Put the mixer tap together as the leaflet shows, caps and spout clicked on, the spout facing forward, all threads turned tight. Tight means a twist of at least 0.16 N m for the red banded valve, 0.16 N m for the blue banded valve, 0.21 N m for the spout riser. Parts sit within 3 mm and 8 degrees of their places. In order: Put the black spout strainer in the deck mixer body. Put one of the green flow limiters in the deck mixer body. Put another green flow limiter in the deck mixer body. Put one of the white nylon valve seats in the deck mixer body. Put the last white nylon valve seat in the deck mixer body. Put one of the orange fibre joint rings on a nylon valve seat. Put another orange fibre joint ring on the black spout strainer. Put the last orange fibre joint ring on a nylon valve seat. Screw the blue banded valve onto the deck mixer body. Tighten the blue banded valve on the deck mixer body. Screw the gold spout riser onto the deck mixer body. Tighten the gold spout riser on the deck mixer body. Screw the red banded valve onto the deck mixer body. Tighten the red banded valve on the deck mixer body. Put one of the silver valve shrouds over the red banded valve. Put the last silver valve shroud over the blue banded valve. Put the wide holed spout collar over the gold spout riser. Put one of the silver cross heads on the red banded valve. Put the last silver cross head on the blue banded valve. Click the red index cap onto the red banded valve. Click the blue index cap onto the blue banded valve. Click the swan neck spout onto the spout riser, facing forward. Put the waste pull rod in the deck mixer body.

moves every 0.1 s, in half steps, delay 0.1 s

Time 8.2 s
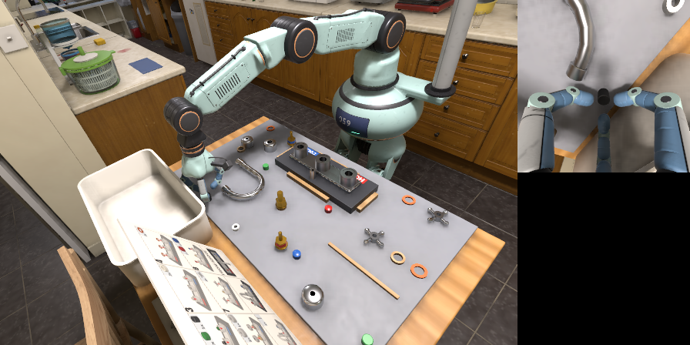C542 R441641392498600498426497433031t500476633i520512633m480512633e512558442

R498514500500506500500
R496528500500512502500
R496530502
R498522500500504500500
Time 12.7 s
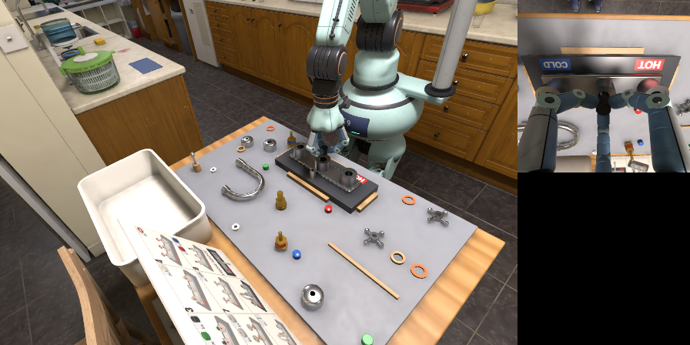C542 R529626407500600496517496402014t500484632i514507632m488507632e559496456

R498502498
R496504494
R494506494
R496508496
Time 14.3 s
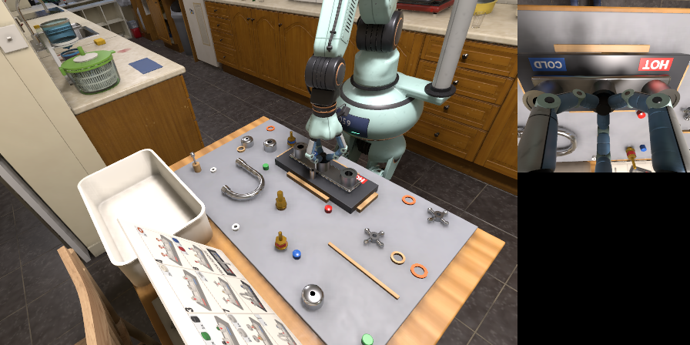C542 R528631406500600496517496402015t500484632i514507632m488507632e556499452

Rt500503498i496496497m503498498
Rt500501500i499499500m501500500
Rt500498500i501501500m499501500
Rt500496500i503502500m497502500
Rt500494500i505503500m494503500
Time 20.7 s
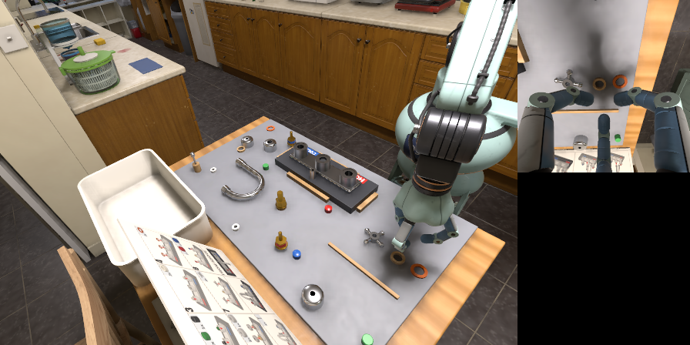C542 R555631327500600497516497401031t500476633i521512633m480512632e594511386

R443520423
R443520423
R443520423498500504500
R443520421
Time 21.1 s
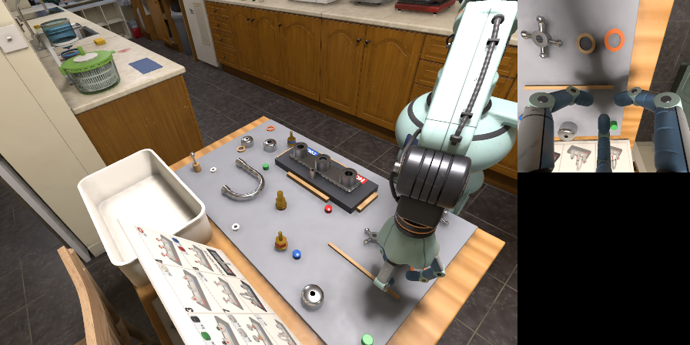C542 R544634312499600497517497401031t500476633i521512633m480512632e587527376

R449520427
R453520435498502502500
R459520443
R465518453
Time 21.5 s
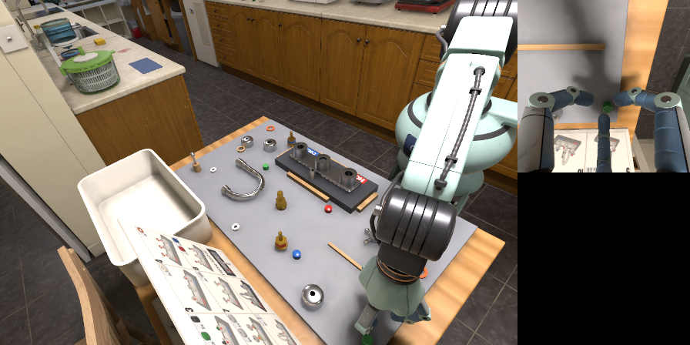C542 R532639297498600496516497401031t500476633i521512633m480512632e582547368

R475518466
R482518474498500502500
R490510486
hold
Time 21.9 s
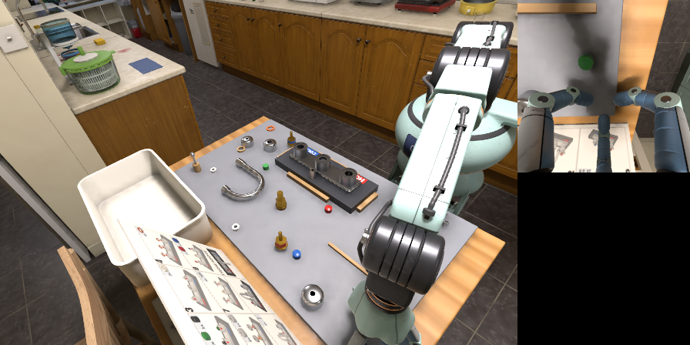C542 R529642292497600496516496401031t500476633i521512633m480512632e580561365

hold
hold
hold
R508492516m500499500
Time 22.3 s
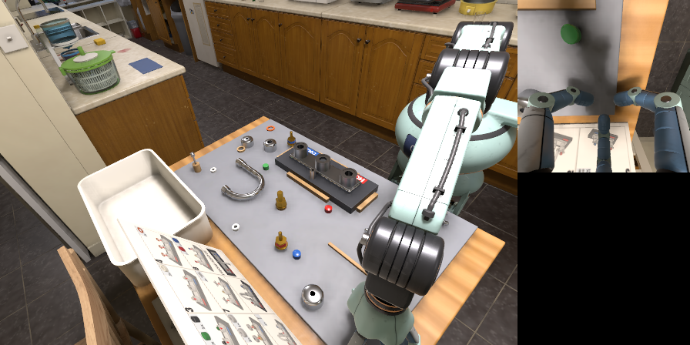C542 R529642293497600496516496401031t500476633i521512633m480512632e580561365

R517486534502500500500
R525486552504500498500
R531494563504500496500
R531500561504500496500
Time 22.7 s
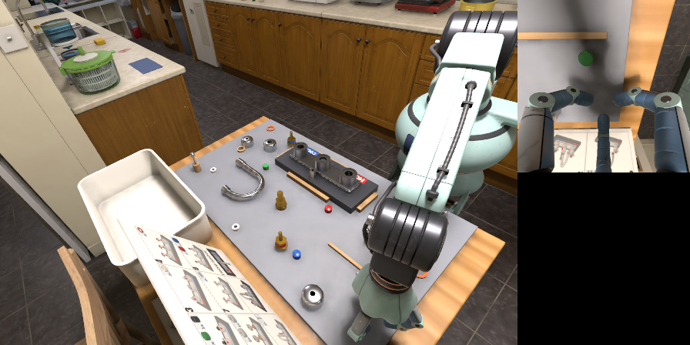C542 R535640304498600497516498401031t500476633i521512633m480511632e582543370

R527504554
R519510542504502498500
R513514530
R508510514
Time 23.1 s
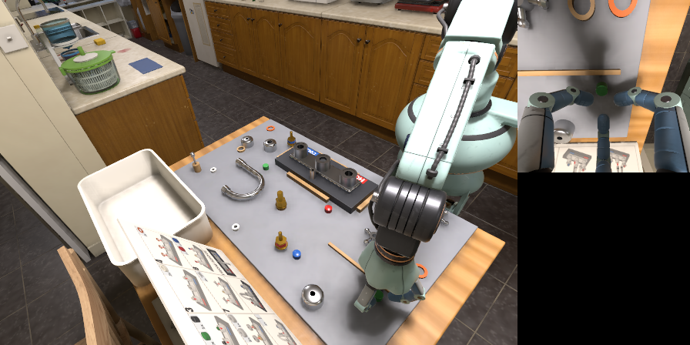C542 R539642312499600499515499401031t500476633i521512633m480511632e583534373

R502502504
hold
hold
R500504500
R500506500
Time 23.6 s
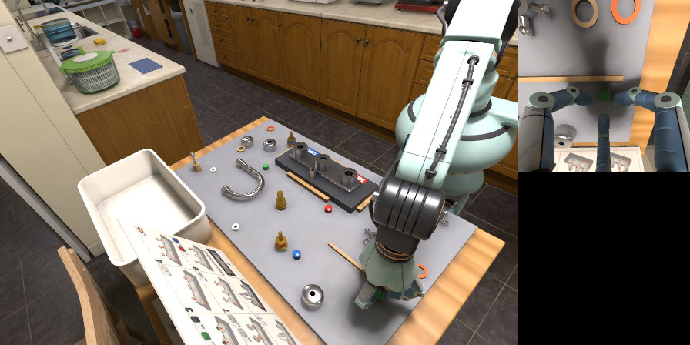C542 R539642313500600499515499401031t500476633i521512633m480511632e583534373

R500508498502498500500
R500510498
R502512500
R500510500
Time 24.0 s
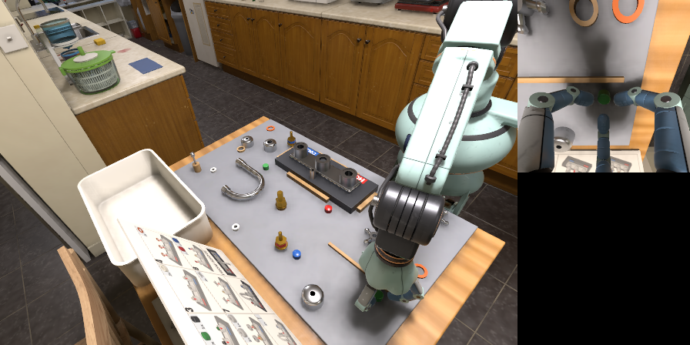C542 R540644313500600500516500401031t500476633i521512633m480511632e583536372

R500508500
R500508500
R500510500
R500510500
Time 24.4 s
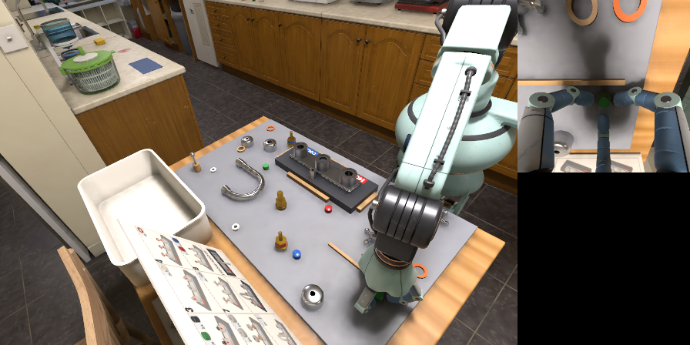C542 R540647313500600500516500401031t500476633i521512633m480511632e583537372

R500508500
hold
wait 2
Rt500505500i496497500m504498500
hold
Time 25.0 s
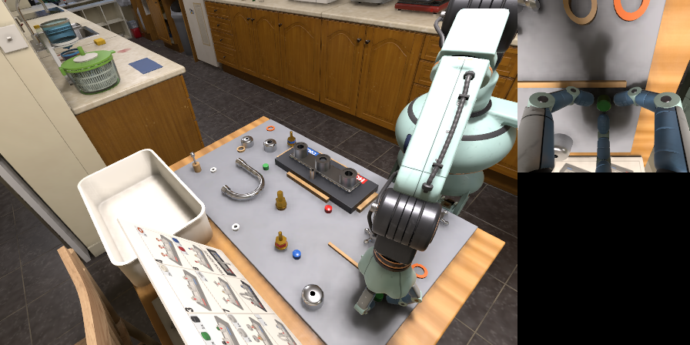C542 R540647313500600500516500401031t500476633i520512633m480511632e582538372

Rt500505500i496497500m504498500
Rt500504500i495498500m504498500
Rt500503500i495498500m504498500
Rt500504500i495498500m504498500
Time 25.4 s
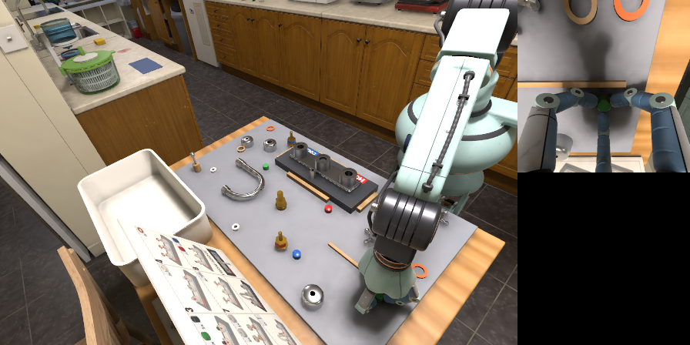C542 R540647313500600500516500401019t500483633i515509633m485509632e582537372

Rt500500499i499499499m501500500
Rt500501498i497498497m503499498
Rt500503497i494496495m505497496
Rt500505497i493496495m507496495
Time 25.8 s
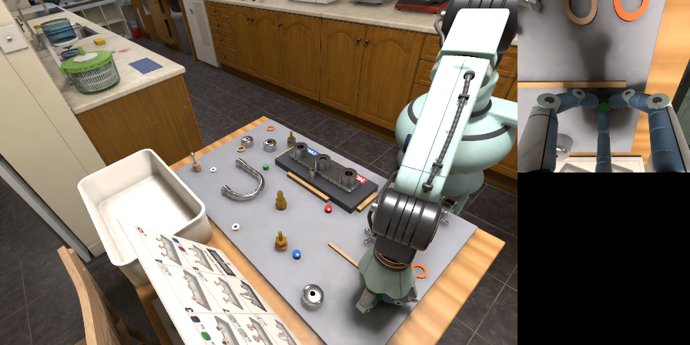C542 R540647313500600500516500401016t500483632i514508632m486508632e582537372

R500492502
R500480506
R500470522
R499464542
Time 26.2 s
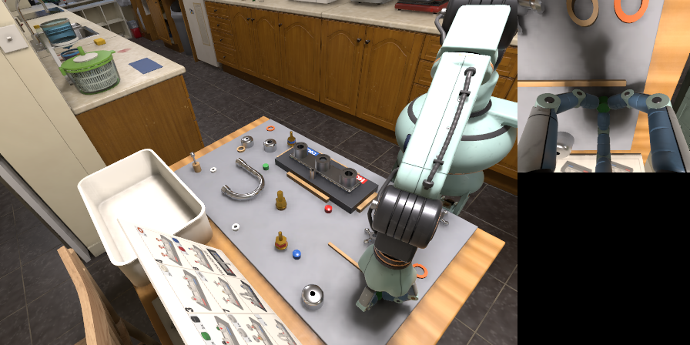C542 R540645314500600500516500401015t500484632i513507632m487508632e583534374

R501464562
R503466580
R500470596
R500474602
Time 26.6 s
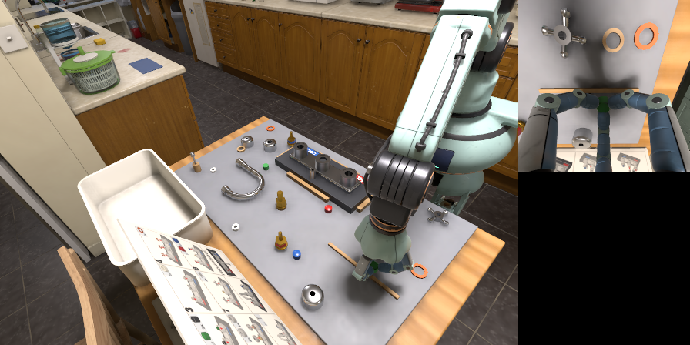C542 R540636332499600500516500401015t500484632i513507632m487508632e584519384

R500474606
R502474608
R502476606
R500478606502498500500
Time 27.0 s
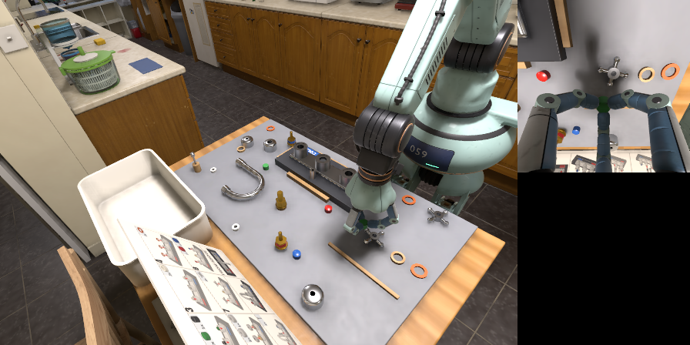C542 R541631356499600499516499401015t500484632i513507632m487508632e587507398

R500478602
R500480598
R500484590
R501488576
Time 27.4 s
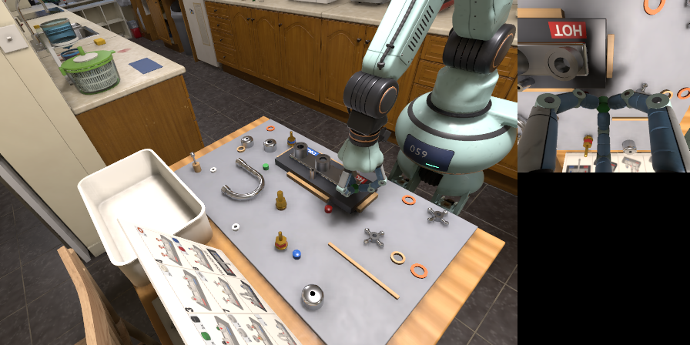C542 R541627375499600499517499401015t500484632i513507632m487508632e590499410

R499494562
R499502548
R501504530
R500502512
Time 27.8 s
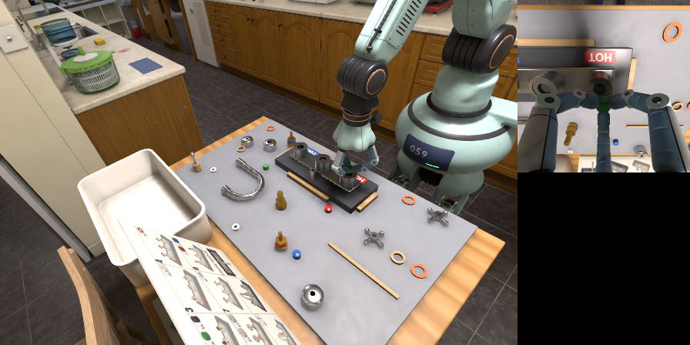C542 R542626388500600500517500401015t500484632i513507632m487508632e591497415

hold
hold
hold
R502502500
R504506500
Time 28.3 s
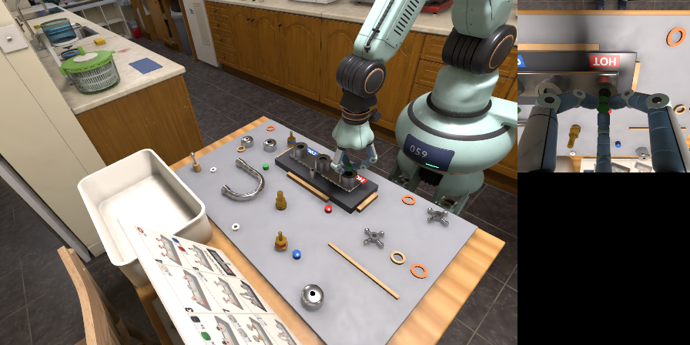C542 R542626389500600500517500401015t500484632i513507632m487508632e591497415

R506508500
R504508500i494497497m506495496
R500510500
R500510500
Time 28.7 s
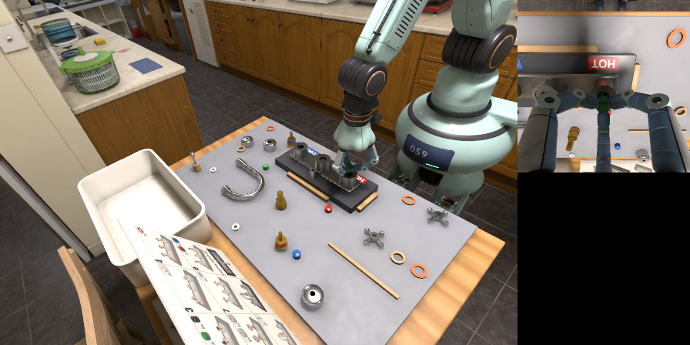C542 R543628389500600500517500401015t500484632i513507632m486507632e590498414

R500510500
R500508500t500502498i497498498m504497497
R500506500t500502499
R500506500
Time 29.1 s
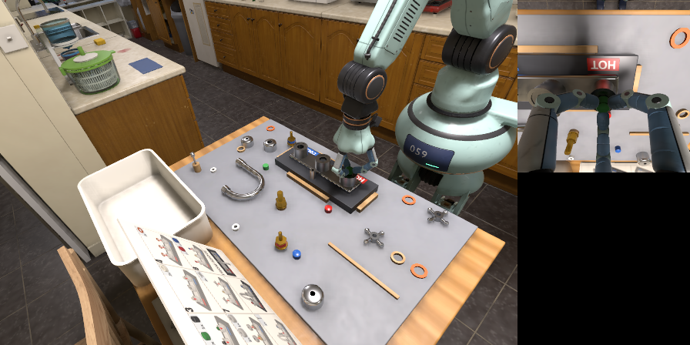C542 R543630389500600500517500401015t500483632i513507632m486507632e589498414

Rm504498497
hold
hold
Rt500502499i498499499m502499499
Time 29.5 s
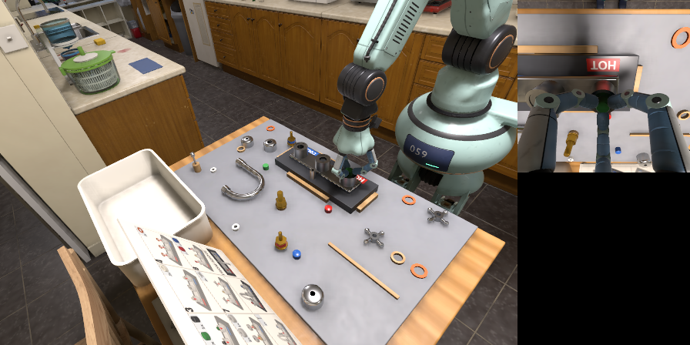C542 R543631389500600500517500401015t500483632i513507632m486507631e589499414

Rt500501500i499500500m500499500
Rt500498500i502501500m498501500
Rt500496500i504502500m497502500
Rt500494500i506503500m496503500
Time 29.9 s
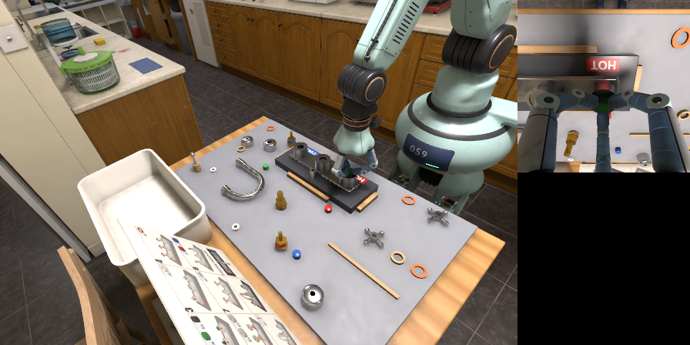C542 R543631389500600500517500401018t500482633i514508632m485508632e589499414

Rt500496500
hold
Ri501501500m499501501
hold
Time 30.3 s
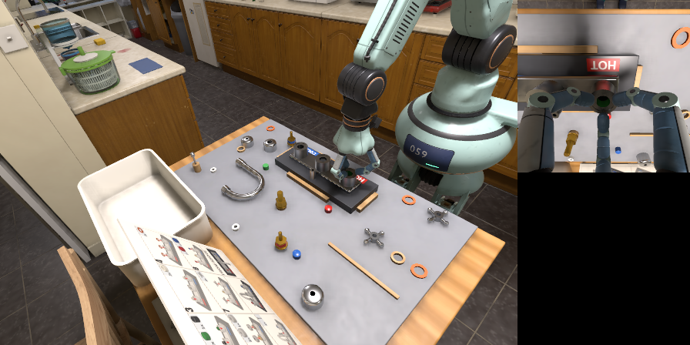C542 R543631389500600500517500401029t500477633i519511633m481511633e589499414

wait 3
R500492500
R500478500
R500476500
R500486500
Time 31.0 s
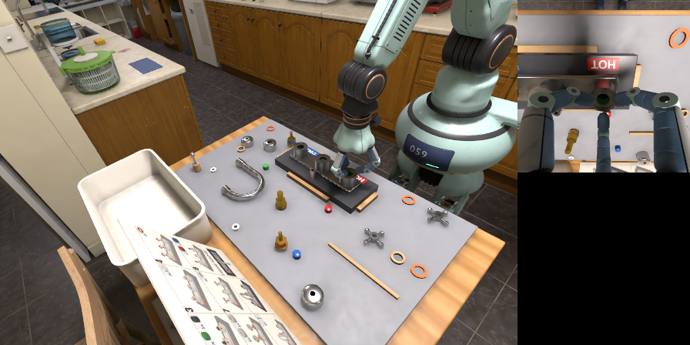C542 R543627389499600500517500401029t500477633i519511633m481511633e591497415

hold
hold
hold
B499497500
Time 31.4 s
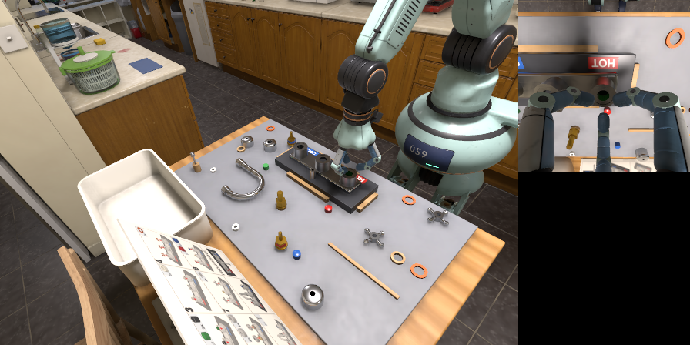C542 R543627389499600500517500401029t500477633i519511633m481511633e591497415

B499491500
B498484500
B496478500
B495474500
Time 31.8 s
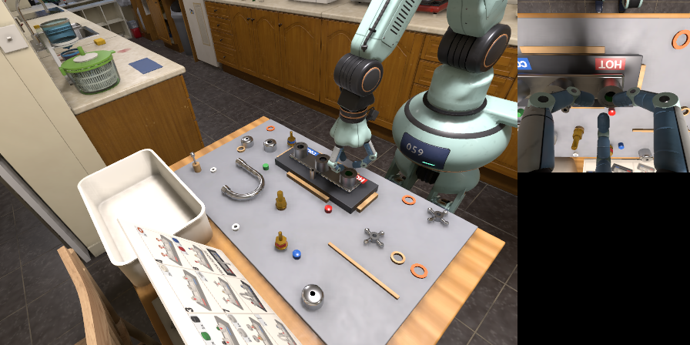C542 R539627394500600500517500401029t500477633i519511633m481511633e588497420

R500500502 B495470500
B495467500
B495466500
B495467500
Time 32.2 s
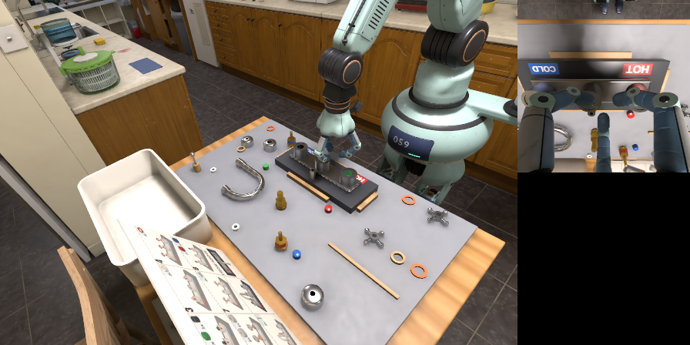C542 R532627407500600500517500401029t500477633i519511633m481511633e581497433

B495468500
B495472500
B496476500
B497482500
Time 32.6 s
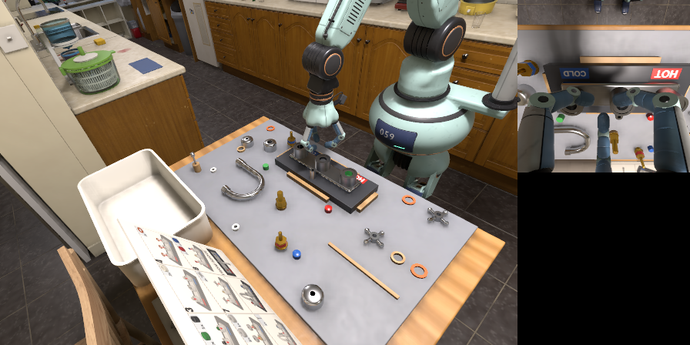C542 R526627418500600500517500401029t500477633i519511633m481511633e574497444

B498488500
B499494500
B505499500
B514501500
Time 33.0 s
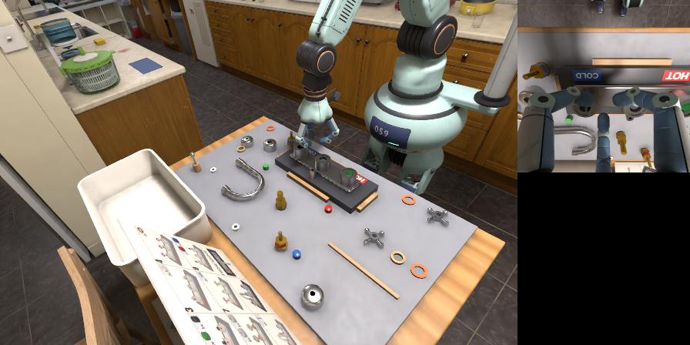C542 R524626420499600500517500401029t500477633i519511633m481511633e572497447

B519500499
B515500499
hold
hold
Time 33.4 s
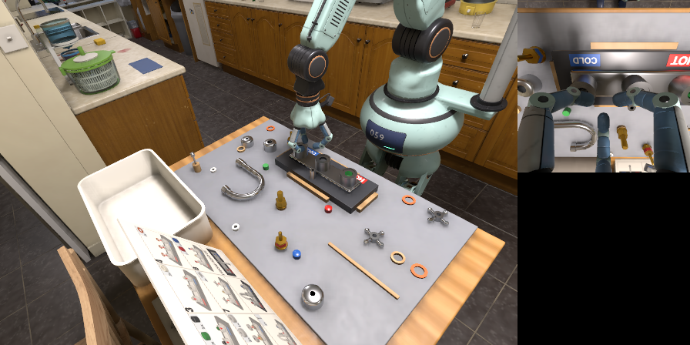C542 R518627416500600500516500401029t500477633i519511633m481511633e567497443

hold
hold
hold
hold
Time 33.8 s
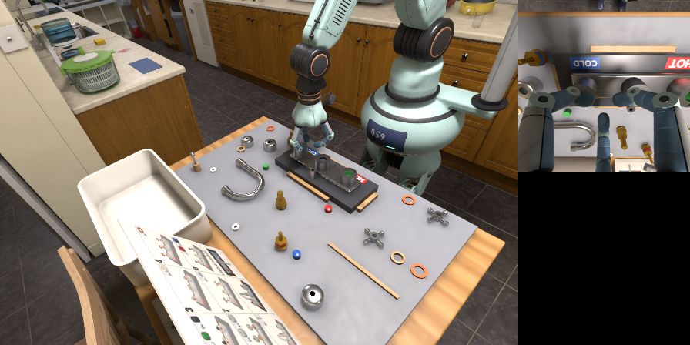C542 R519627417500600500517500401029t500477633i519511633m481511633e568497443

hold
hold
Rt500497503i503502503m497502503
Rt500484511i515509511m485509511
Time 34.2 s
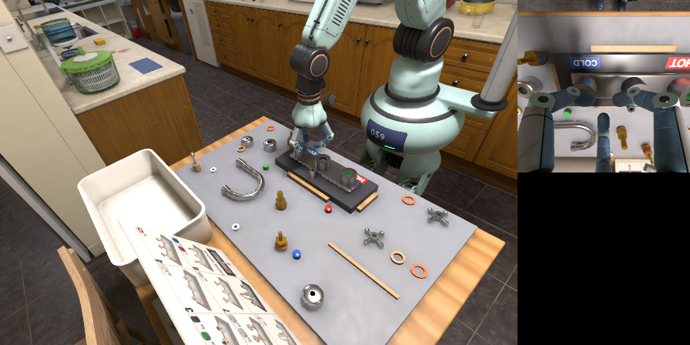C542 R519627417500600500517500401030t500476633i520511633m480511634e568497443

Rt500462516i533519516m467520516
Rt500450510i540523511m460523511
Ri533519503m467519503
Rt500478497i521512497m478512497
